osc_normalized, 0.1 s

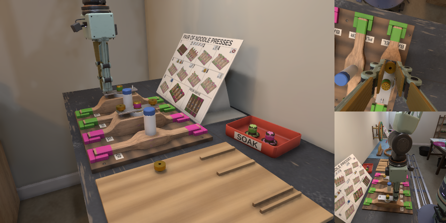R 548 177 104, 0 0 -100, -8 100 0, 25. Camera 398 -697 329, 38 85 -37, 90 -42 -3

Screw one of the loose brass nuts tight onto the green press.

[0.000, 0.000, -0.010, 0.000, 0.000, 0.000, 0.82]
